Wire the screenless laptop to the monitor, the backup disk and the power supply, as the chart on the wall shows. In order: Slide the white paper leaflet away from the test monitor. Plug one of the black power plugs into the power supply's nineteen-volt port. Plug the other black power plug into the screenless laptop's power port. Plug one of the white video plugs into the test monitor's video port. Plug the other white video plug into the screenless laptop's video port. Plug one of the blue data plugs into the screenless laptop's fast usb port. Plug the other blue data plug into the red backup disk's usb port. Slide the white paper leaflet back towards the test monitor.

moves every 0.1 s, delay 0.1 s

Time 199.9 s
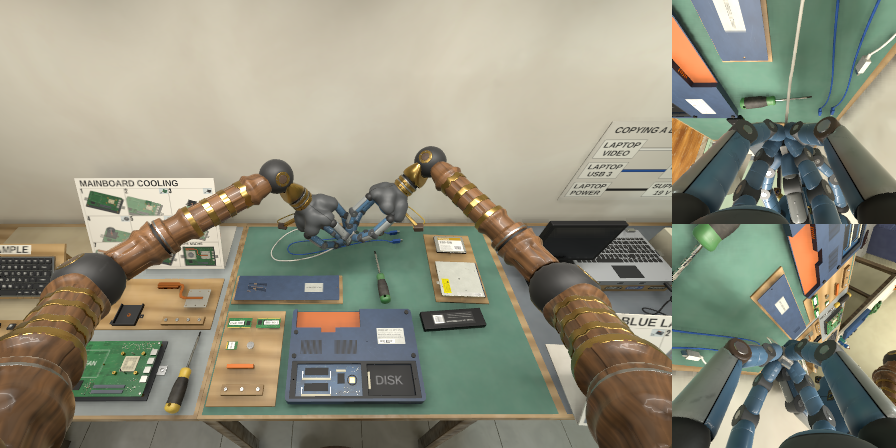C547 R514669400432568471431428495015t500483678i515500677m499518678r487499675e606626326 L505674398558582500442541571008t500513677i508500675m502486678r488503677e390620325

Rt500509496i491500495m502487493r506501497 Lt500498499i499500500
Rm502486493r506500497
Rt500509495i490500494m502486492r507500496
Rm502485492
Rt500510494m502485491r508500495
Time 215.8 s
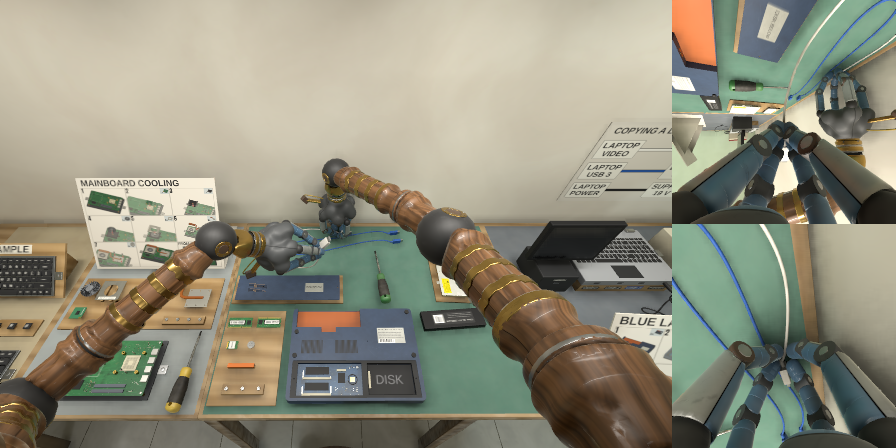C547 R502709439502600509583493555013t500485679i517500680m500517679r482497679e553610346 L486667383567562540427549548000t500508683i511500684m502490684r487502685e371644279

Rt500513492i479500488m499480488r522503488
hold
Rt500507496i487499492m499490495r515502492
Rt500503498i493499496m499497499r509502496
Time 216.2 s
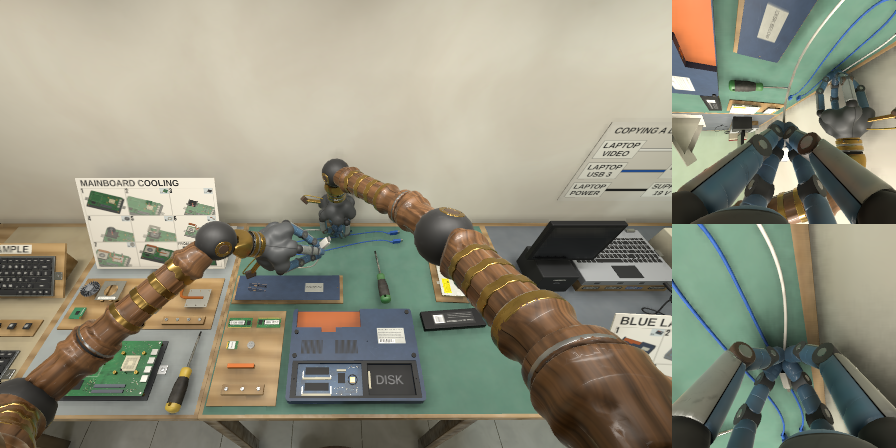C547 R502709438502600509583493555001t500489677i512501677m501509675r487498677e552610346 L486667383567562540427549548000t500508683i511500684m502490684r487503685e371644279

Rt500502499i495499497m499499500r506502497
hold
Ri494500497
Rr507502497
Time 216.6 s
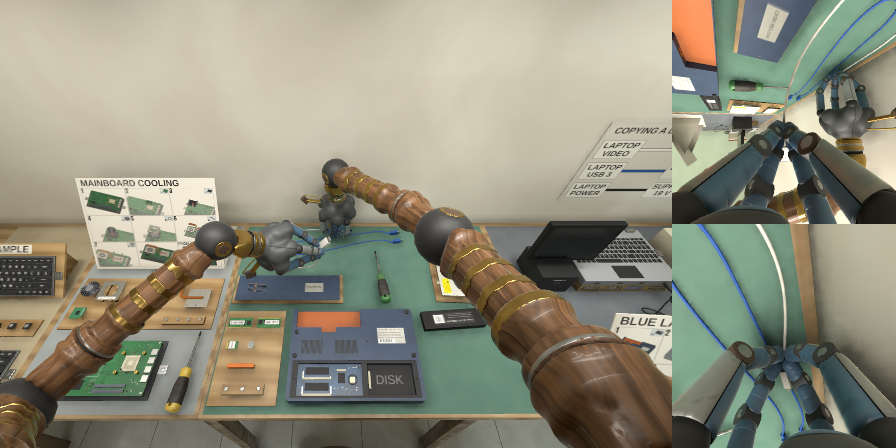C547 R502709439502600509583493555003t500488677i513500678m501510675r486498678e552610346 L486667383567562540427549548000t500508683i511500684m502490684r487502685e370644279

hold
Rt500501499i496499498m499501500r505502498
R500500498t500494501i503499500m499508502r497502500
Rt500488501i511499501m499514503r489502501
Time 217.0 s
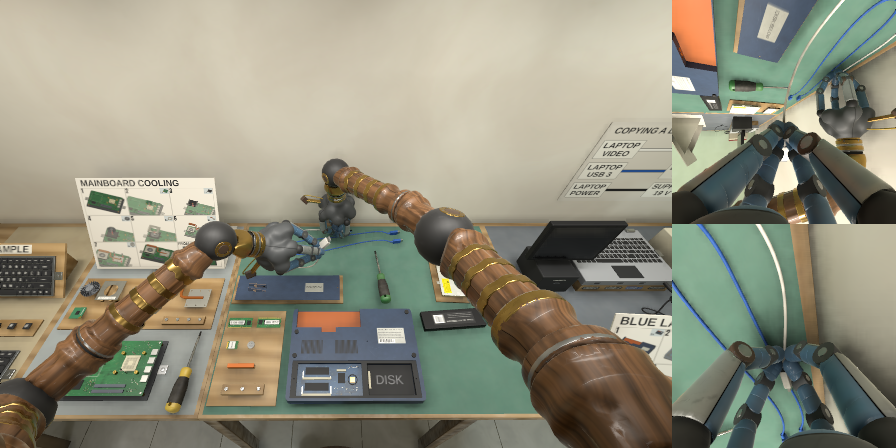C547 R502709439502600509583493555004t500487677i514501678m501510676r486498678e552609346 L486667383567562540427549548000t500508683i511500684m502490684r487502685e370644279

R501499498t500487501i512499501m499515503r487502501
R501497498t500491501i512499501m498514503r486502502
Ri509500501r488501503
Ri508501501m500502500r490501502
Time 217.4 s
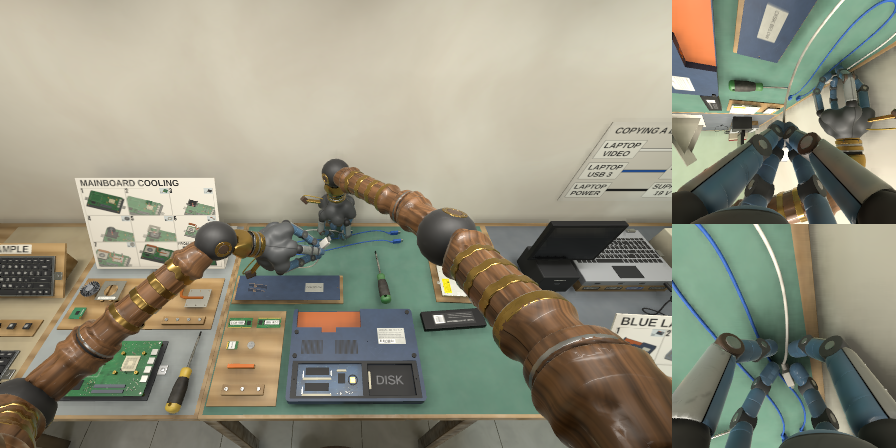C547 R502709438502600509583493555033t500474679i522499678m500526679r477500677e553610345 L486667383567562540427549548000t500508683i511500684m502490684r487502685e370644278

Ri508502502r491501503
Ri508502502m500499500
Ri508502502m500499500
Ri509503502r493500503
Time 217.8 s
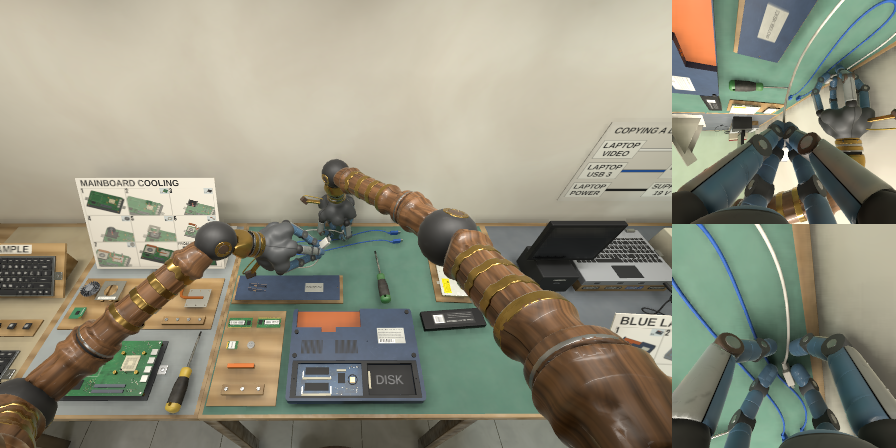C547 R502709438502600510583493555034t500473679i524499678m500527679r474500677e554610346 L486667383567562540427549548000t500508683i511500684m502490684r487502685e370644279

Ri509503503r493500504
Ri509503503
R502498500499499500500i509503503
R503497500499496500500i509504502r492500504e494495501
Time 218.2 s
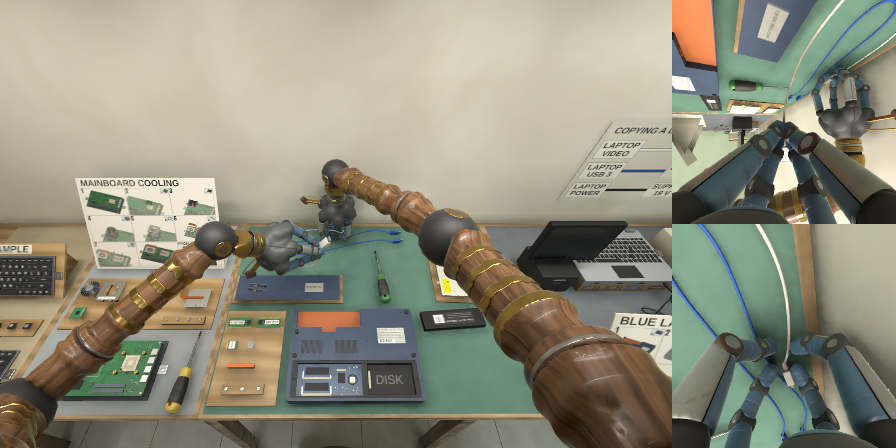C547 R502709438502599510583493556034t500473679i526499679m500527679r474500678e554610346 L486667383567562540427549548000t500508683i511500684m502490684r487502685e370644279

R505497499500492501500e502496503
R507498499500487501500
R508499498499486500500i504502501
R507501497499489500500i499500500
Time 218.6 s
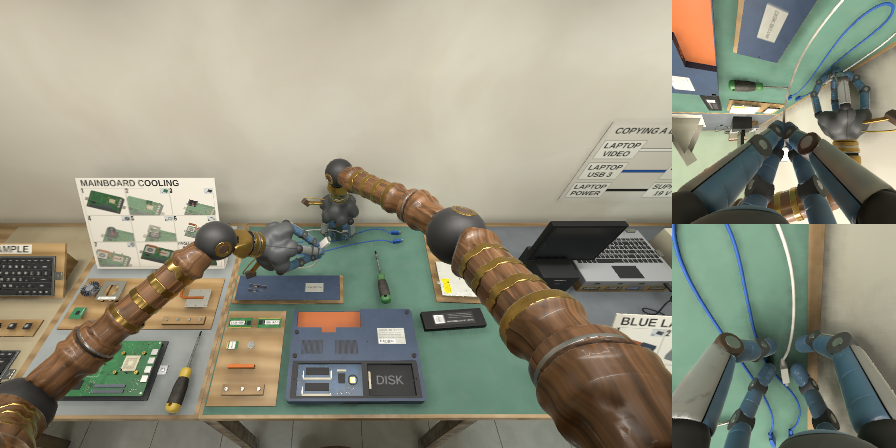C547 R503709438500599510574493567034t500473679i534502680m500527679r471498680e558609346 L487667383567562540427549548000t500508683i511500684m502490684r487502685e371644279

R505501497500493500500i494498499r495503502
R504501498i493498499r496503502
R503501498500499500500i495498499r496504502
hold
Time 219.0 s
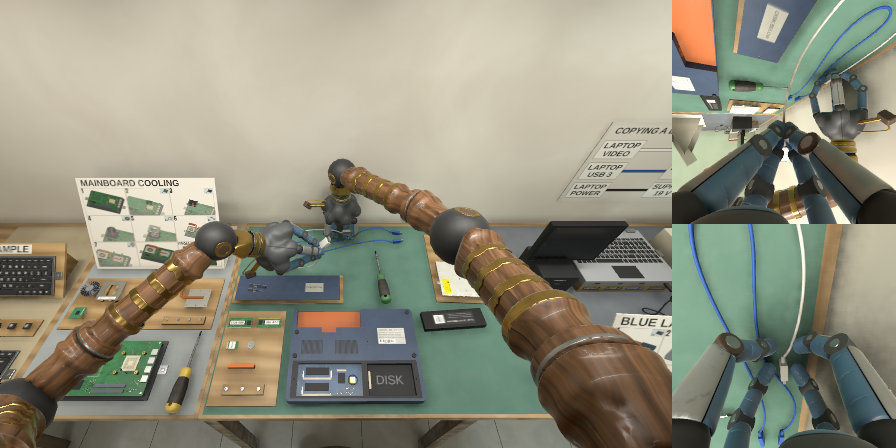C547 R504709438499600509568493573034t500473679i528501680m500527679r472498679e559610346 L486667383567562540427549548000t500508683i511500684m502490684r487502685e371644279

Rr495505502
Rr495505502
R503501499r495506502
R505501499
R506501499
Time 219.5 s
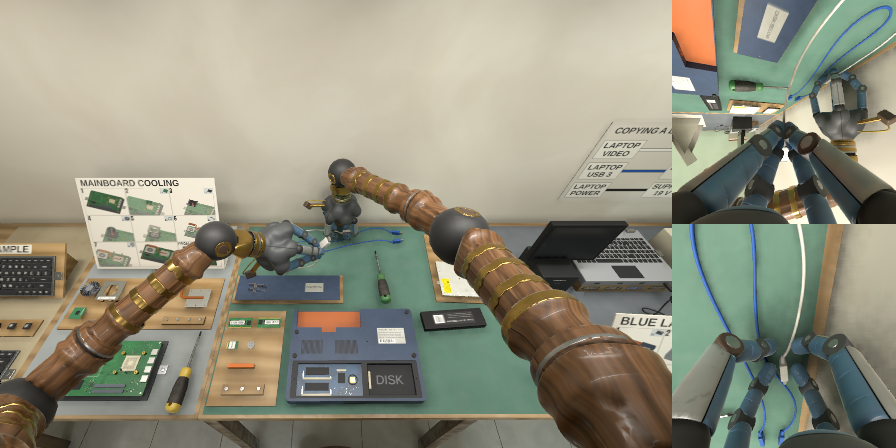C547 R504709438499600509567494574034t500473679i527500679m500527679r473498679e559610346 L487667383567562540427549548000t500509683i511500684m502490684r487502685e371644279

R505502499
R503503499r495505502
hold
Rr495506503
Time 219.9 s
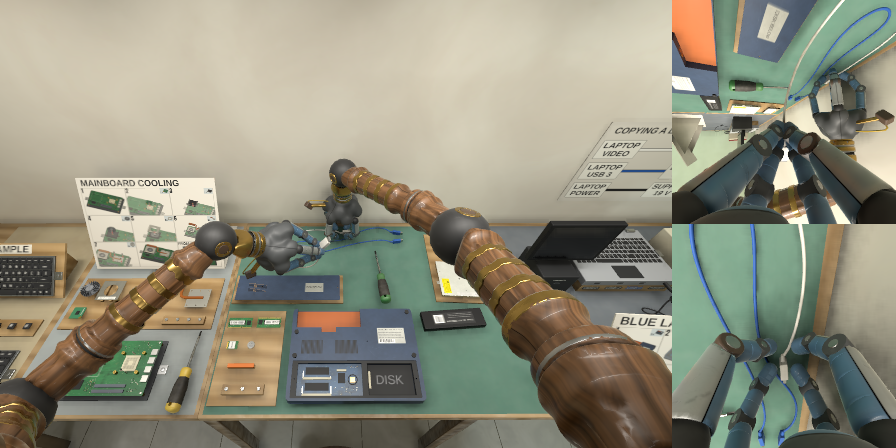C547 R505709438499600509567494574034t500473679i527500679m500527679r474499679e559610346 L486667383567562540427549548000t500509683i511500684m502490684r487502685e371644279

hold
hold
Rt500505500i494500500m500495500r503502501
Rm500490500r505501500
Rt500505500i494500499m500495500r505501500
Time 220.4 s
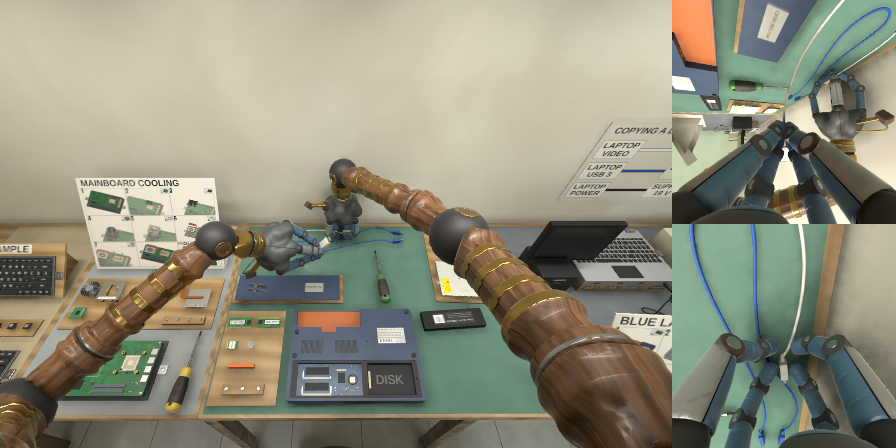C547 R505709438500600509567494574030t500476679i525500680m500525679r475499679e559610346 L486667383567562540427549548000t500509683i511500684m502490684r487502685e371644279

Rt500505500i493500499m500494500r500502500
Rt500501499i497500499m500498499r502502499
Rt500505497i491500496m500491496r509503496
Rt500501499i498500499m500498499r501503499
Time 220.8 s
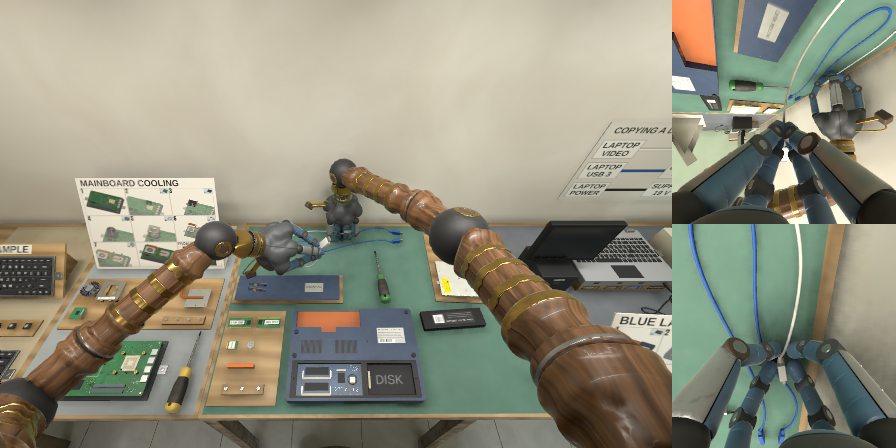C547 R506709438500600509567494574018t500480678i519500679m500518679r477498678e559610346 L486667383567562540427549548000t500509683i511500684m502490684r487502685e370644279

Rt500506498i492500496m500492496r508502496
Rt500510495i486500492m499485491r515502492
Rt500513493i482500489m499481488r520502489
hold
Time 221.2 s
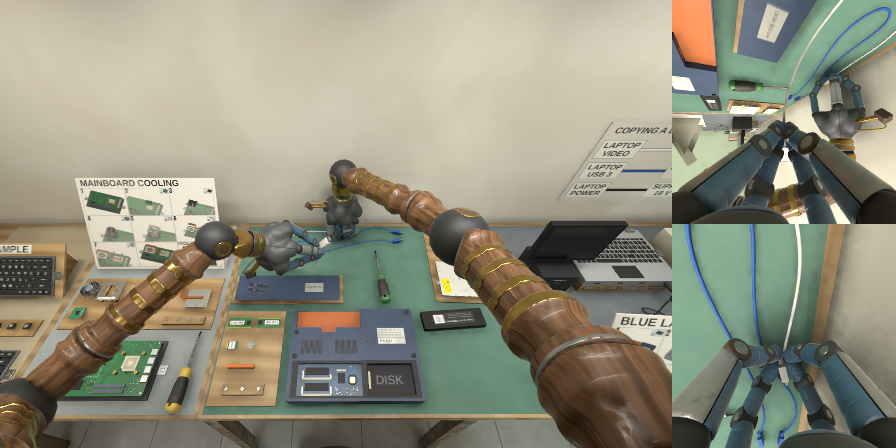C547 R505710438500600509567494574009t500485676i512500675m502513676r481499677e559610346 L486667383567562540427549548000t500509683i511500684m502490684r487502685e370644278

Rt500509495i488500493m498485492r515501492
Rt500506497i492500496m498490495r511501495
hold
Rm497489494r511501494
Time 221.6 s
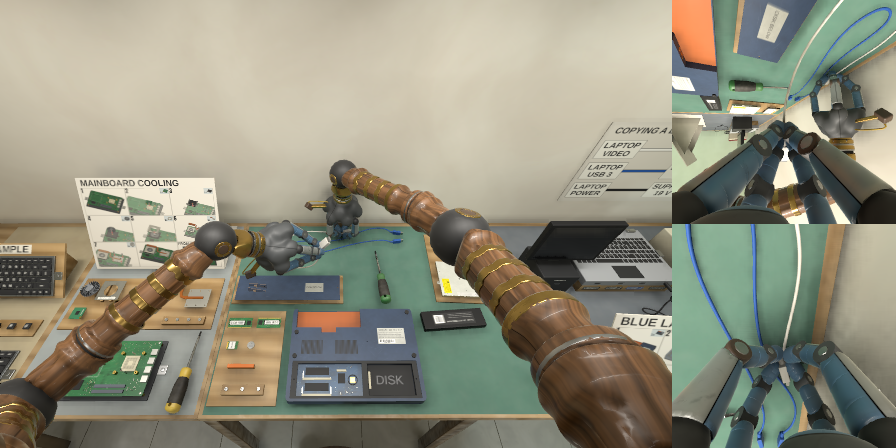C547 R505710438499600509567493574008t500485677i512500675m503513676r481499677e559610346 L486667383567562540427549548000t500509683i511500684m502490684r487502685e370644278

R502497497 L501497499
R501493494r512501494 L500492499499499501500
R501487490 L499486499498499502500
R501482485 L499480499497498503500
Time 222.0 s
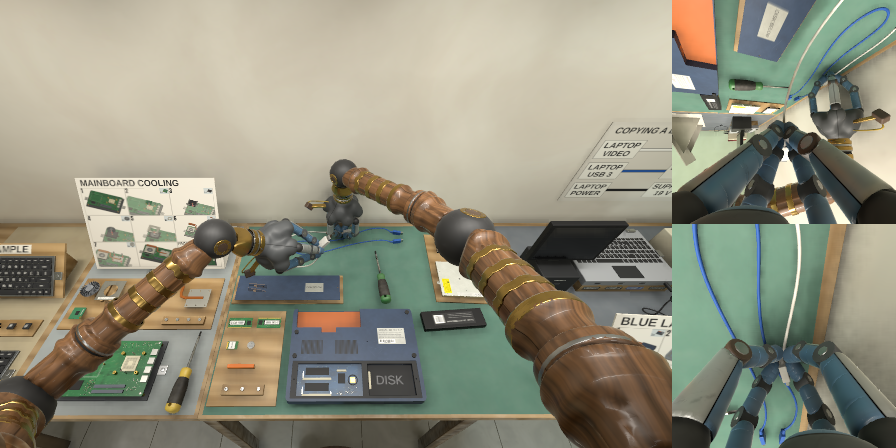C547 R506708436500600510567493574008t500485677i512500676m503513676r481499677e562610345 L486665382567563540426549546000t500509683i511500684m502490684r487502685e370643279

R502480484t500508496i490500494m498488493r513501493 L498477498496498504500
R502479485t500509495i488500493m498486492r515501492e517494502 L498477498496498504500
R503470485t500511494i486500491m497484490r517501490e519489503 L498477499496499503500
R506454484i485500490m497482489r518501489e525484503 L497478499497499503500
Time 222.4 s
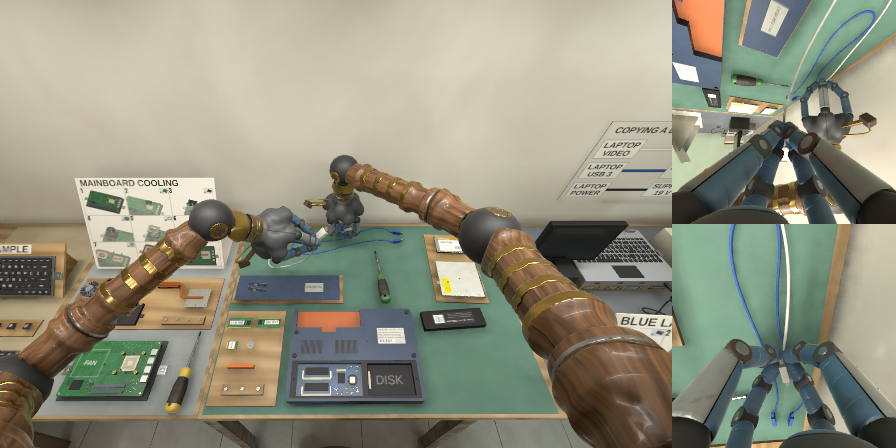C547 R506699430499599510567493574008t500486677i511500676m503513676r481499677e573609345 L484656382562569538422547541000t500509683i511500684m502490684r487502685e368638286

R509440484r518501490e527479503 L496477499497498503500t500481490i472500485m498527486r528498485
R510435485e524476504 L496477498496498504500t500484491i476500487m498524488r525498487
R511435484499499500500e522474504 L496478498496498504500
R513437482498498500500e521475502 L495480500495497505500t500481490i472500486m498527486r528498485
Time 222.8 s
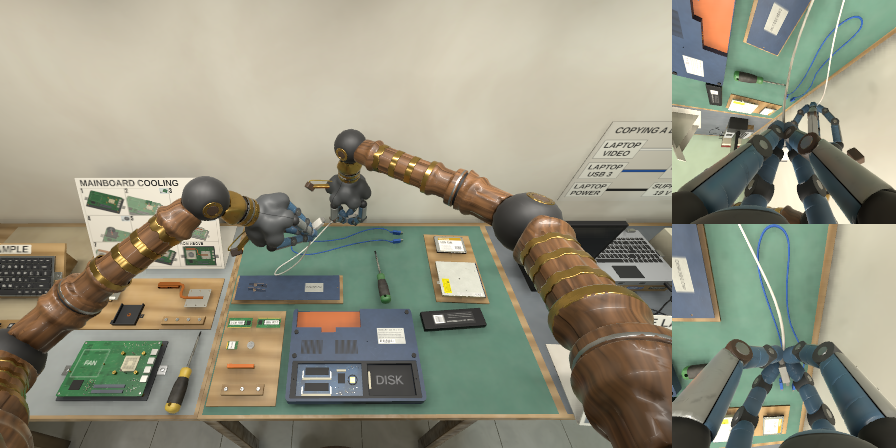C547 R509674424499599511567492574007t500486677i511500675m503513676r482499677e587601346 L482646382557574536419545537000t500509683i511500684m502490684r487502685e366630294

R514443480499489499500e522476500 L494480500493497507500t500482491i474500487m498525487r526498486
R514456478500471498500t500511494e524478498 L494481499493496508500t500480489i470500484m498529485r530497484
R515466476500459498500e526481495 L494482498493496507500t500478487i467500481m498532482r533498481
R517470474500455497500e527482493 L493482498493496507500t500476486i464500479m498536479r536498478
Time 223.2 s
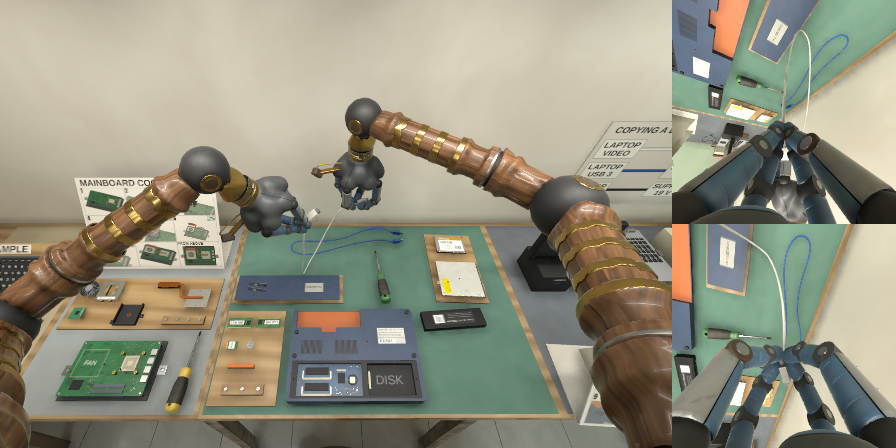C547 R515652415498599512543490590007t500486677i511500675m503513676r482499677e599591345 L479638382548582531413540528000t500508683i511500684m502489684r488502685e364618304

R518471472500454497500i485500491e528483491 L493481499493496508500t500475484i461500476m498538476r539498475
R518472472501453497500e527484490 L493482499494495508500t500473483i458500474m498541474r542498473
R517471472502454497500m497483490e528484488 L492481499494495508500
R517471472502454497500i486500491e526484488 L492482499493496508500
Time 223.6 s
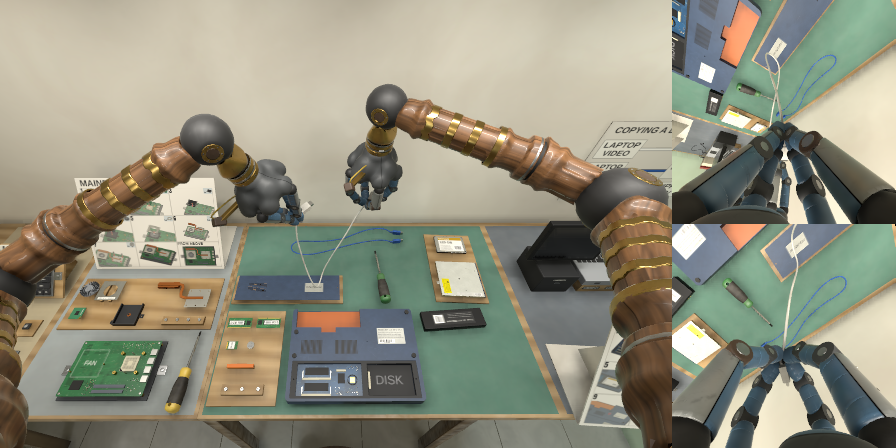C547 R522640403494599512475487596007t500486677i511500676m503513676r482499677e613583341 L474631381536590525407533517000t500507682i510500683m501489684r488502684e365606313

R517472472502454497500t500510494r517501491e525485487 L492482499494496508500
R517472472503454497500i487500492m497484491r516501491e524485486 L492482499494495508500
R517471472503454497500e524485485 L491482499494495508500t500475485i462501477m499539477r539498476
R517471472504454497500i488500492e522484485 L492482498494495508500t500476486i463501478m499537478r537498477
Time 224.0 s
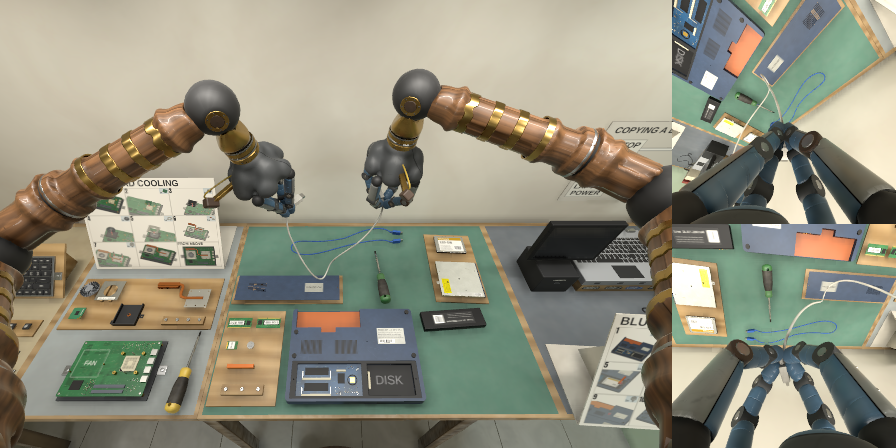C547 R530628391491599513419485557007t500486677i511500676m503513677r482499677e626576334 L470624381524595519403523508000t500507682i510499683m501489684r488502684e367594321

R515474474504458497500t500509495i488500493m497485491r515501492 L493484498495495508500t500478487i466501480m499534480r534498479e508470515
R512478479503466497500 L494487499496496507500t500480489i469500483m499531483r531498482e505470511
R508486486502477498500i489500493m497486492 L495491500497498505500t500484491i476500488m499523488r525498487e503477507
R503493493r514501492
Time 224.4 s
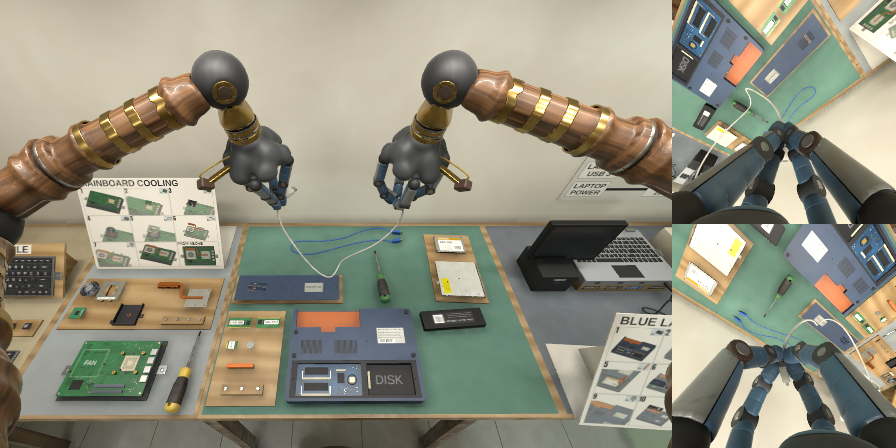C547 R536618382488598513401487504008t500486677i511500676m502513677r481499677e635570328 L466618381513598513401513500000t500508682i510500684m501490684r487503685e368581326

Rt500508496i490500494r514501493 L499499499
R498499499499499500500t500506496i492500495m498489494r511501494
R499499499t500505498i495500497m498492496r508501496
Rt500504498
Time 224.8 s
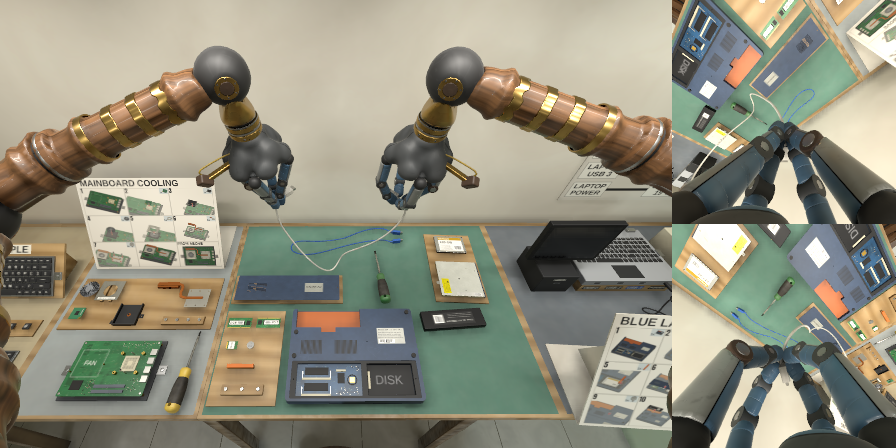C547 R536617381487598512401487498008t500486677i511500676m502513677r481499677e636569326 L466617381512599512401512500000t500509682i510500684m501490683r487503685e369578327

hold
Ri495500497
R499500499i496500498m498493497r508501497 L501499498
Rt500504498r507501497
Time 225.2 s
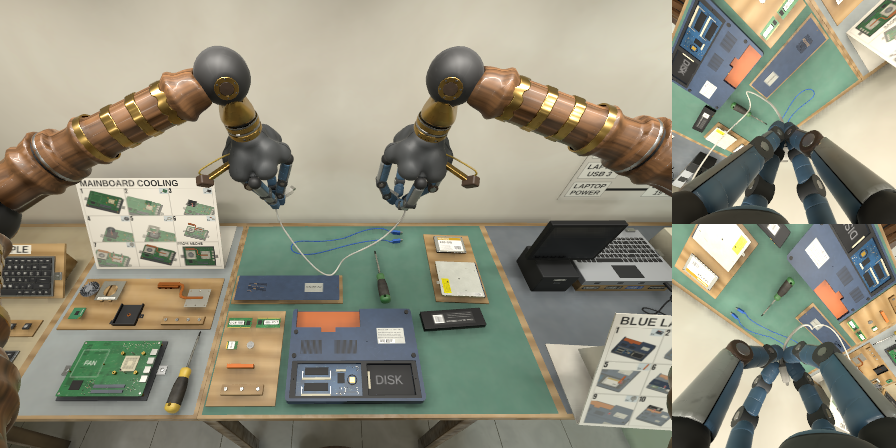C547 R536617381487598512401487498009t500485678i511500676m502513677r481499677e636570327 L466617381512599512401512500000t500508682i510500684m501490683r487503685e369578327

L500499498
Ri497500498m498494497r507501497
Rt500503498r506501497
Rt500503499i498500499m498495498
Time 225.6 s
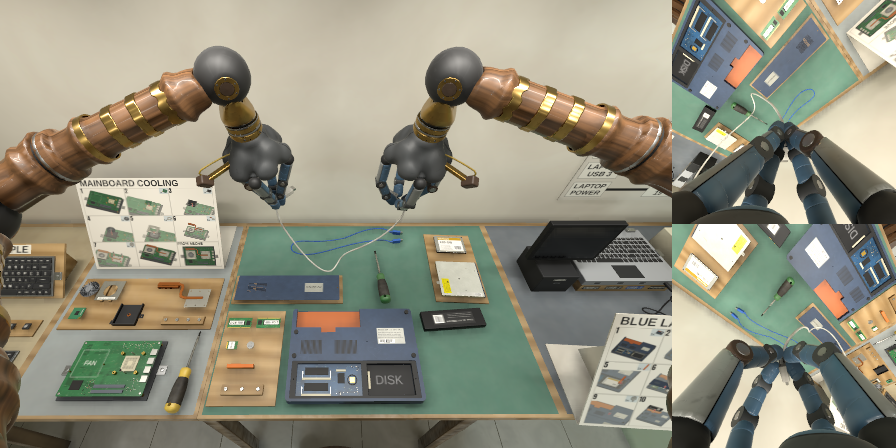C547 R536617381487598512401487498009t500485678i512500676m502514678r480499678e636570327 L466617381512599512401512500000t500508682i510500684m501490683r487503685e369578327

R500499499m498496498r505501498
Rt500503499
hold
Rt500502499i499500500m498497498r504501498
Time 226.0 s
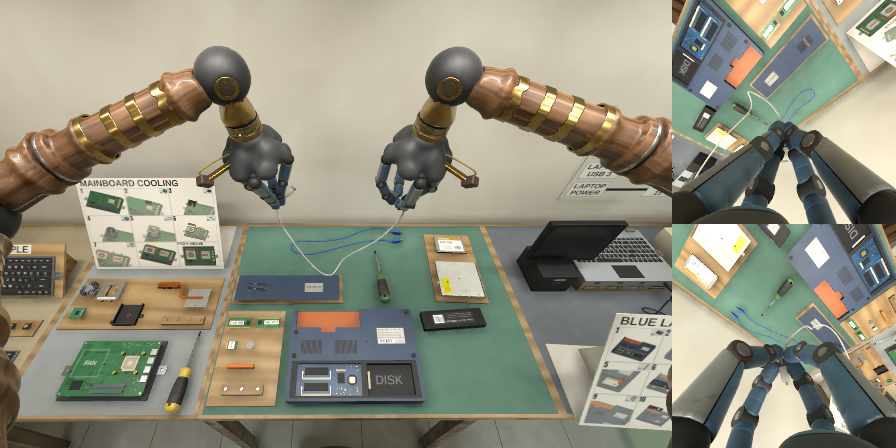C547 R536617381487598512401487498010t500485678i512500677m502514678r480499678e636570327 L466617381512599512401512500000t500508682i510500684m501490683r487503685e369578327

hold
Rt500501499i500499500m498497499r503501498
Rm498498499r502501499
Ri501499500
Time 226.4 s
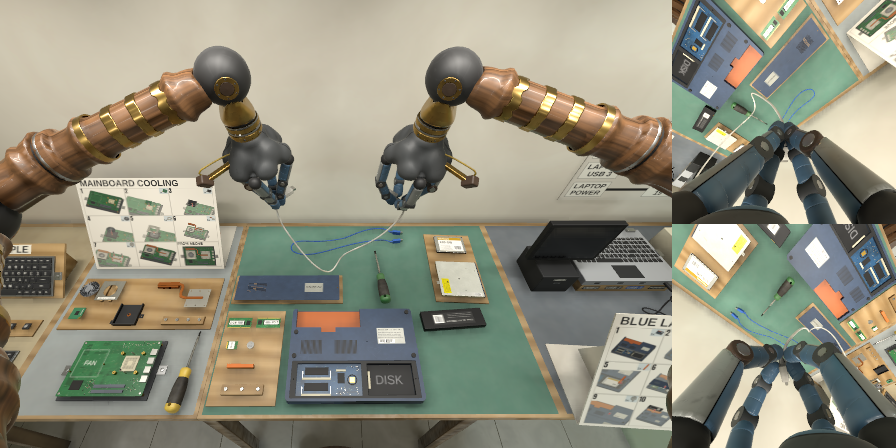C547 R536617381487598512401487498010t500485678i513500677m502515678r480499678e636570327 L466617381512599512401512500000t500508682i510500684m501490683r487503685e369578327

Ri500499500m498497499r503501499
Rt500502499i499500499m498496498r504501498
hold
hold
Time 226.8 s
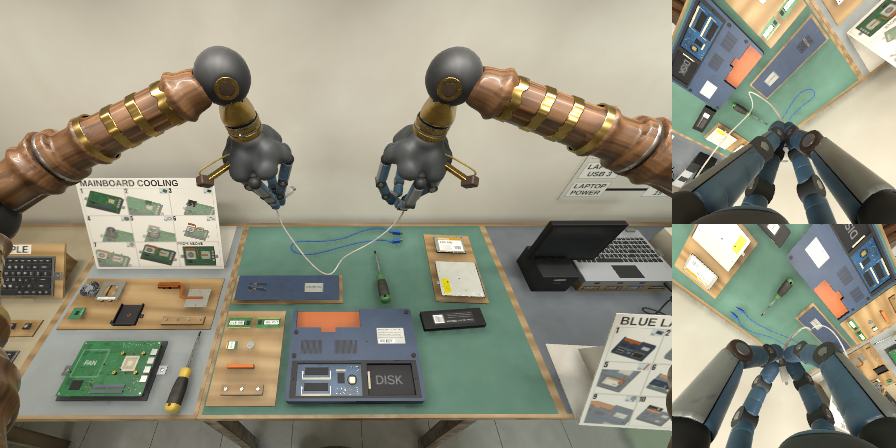C547 R536617381487598512401487498010t500485678i513500677m502514678r480499678e636570327 L466617381512599512401512500000t500508682i510500684m501490683r487503685e369578327

hold
hold
hold
hold
